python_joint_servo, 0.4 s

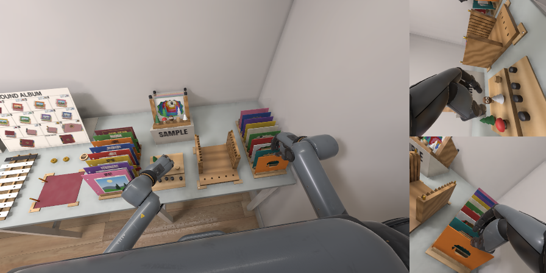R joints -23 25 2 124 22 -63 6, 427 -364 168, 0 0 -100, 100 1 0, 13, tips 17 32 124, 25 62 125, 6 62 125, -13 40 67. L joints -18 25 -35 107 -15 -21 -17, 466 134 94, 60 21 -77, -50 85 -16, 15, tips 17 -25 123, 25 -68 124, 6 -44 75, -13 -40 67. Torso joints 832. Base. Head -8 55. Camera 121 -10 776, 57 -8 -82, -14 -99 0
right.servo_j([-0.403, 0.432, 0.040, 2.169, 0.386, -1.101, 0.104])
right.gripper.move(0.013)
right.move_thumb(0.017, 0.032, 0.124)
right.move_index(0.025, 0.062, 0.125)
right.move_middle(0.006, 0.062, 0.125)
right.move_ring(-0.013, 0.040, 0.067)
left.servo_j([-0.311, 0.433, -0.615, 1.860, -0.259, -0.369, -0.302])
left.gripper.move(0.015)
left.move_thumb(0.017, -0.025, 0.123)
left.move_index(0.025, -0.068, 0.124)
left.move_middle(0.006, -0.044, 0.075)
left.move_ring(-0.013, -0.040, 0.067)
torso.move(0.832)
base.move(0.000, 0.000, 0.000)
head.move(-0.138, 0.960)

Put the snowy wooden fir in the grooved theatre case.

right.move_index(0.024, 0.062, 0.125)
left.servo_j([-0.297, 0.400, -0.614, 1.789, -0.282, -0.333, -0.315])
left.gripper.move(0.014)
left.move_thumb(0.017, -0.025, 0.124)
left.move_index(0.026, -0.068, 0.124)
